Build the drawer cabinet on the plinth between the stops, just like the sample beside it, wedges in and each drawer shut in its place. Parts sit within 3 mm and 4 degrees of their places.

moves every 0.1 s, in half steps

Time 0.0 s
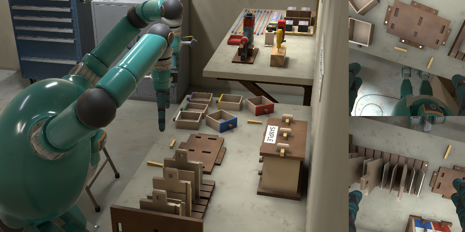C526 R489651554499600501500499600126t500425646i512574647m488574647e452616493 L496649630500600500501500400126t500575645i512426647m488426647e463612693

hold
R498494501e508506499 L498494501e507504502
R498478501499500498500e521508499 L496478499499500498500e517506500
R497458499e526500501 L496458499e520498497
R496446499499500498500e523490505 L496446499499500498500e516488492
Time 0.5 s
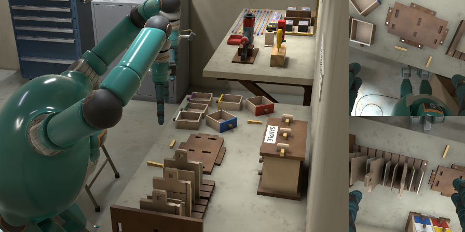C526 R488644554501600501500499600126t500425646i512574647m488574647e456617493 L495642630501600499501499400126t500575645i512426647m488426647e466612693

R496446501501500497500e518484509 L497446499e511480490
R496450501e509476507 L498452501501500497500e503474490
R498452501499500498500e501470508 L498452501e495468491
R498458501e494468508 L497458499e492468490
R500462500e488462508 L500462500e492470488
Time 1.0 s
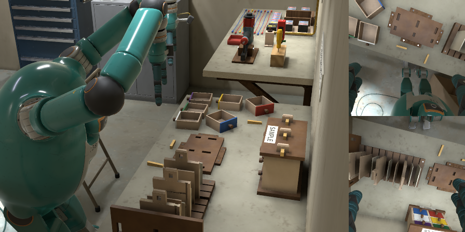C526 R487630554502600501500499600126t500425646i512574647m488574647e457610496 L494628630503600500501500400126t500575645i512426647m488426647e466605690

R504470501501500502500e486468509 L504472501501500502500e492480488
R508488499499500504500e488478508 L508490499499500504500e494492489
R511500500499500504500e487484507 L510502499499500504500e495500491
R509508501 L508510499e502508493
R504510501
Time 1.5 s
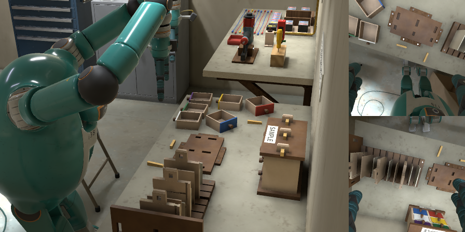C526 R489629554499600501500499600126t500425646i512574647m488574647e454604498 L496628630499600500501500400126t500575645i512426647m488426647e464602688

hold
hold
L496494501
hold
L499500496498502501500
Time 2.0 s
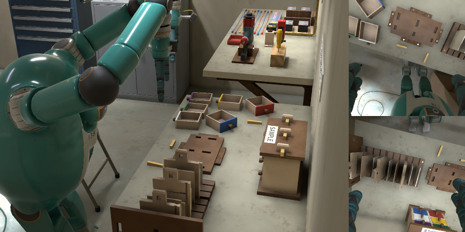C526 R489628554500600501501499600126t500425646i512574647m488574647e454604498 L496627630500600500501500400126t500575645i512426647m488426647e464603688

L497502491494504502500
L495504485491504503500e498500505
L493506479487506505500e496500508
L489508474483508506500e500504506
L487510469479508507500e500508511
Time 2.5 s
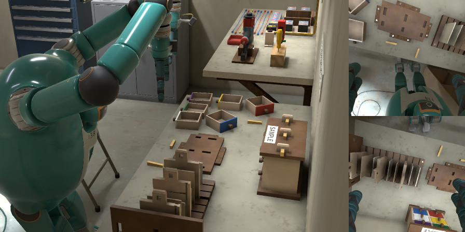C526 R489628554500600501501499600126t500425646i512574647m488574647e454604498 L494629624495599488495488401126t500575645i512426647m488426647e464604689

L487508462475510509500e498506511
L483504457472510510500e498506511
L480502454468508511500e498510513
L478500450464508513500e499512515
L478494449460508514500e498512518
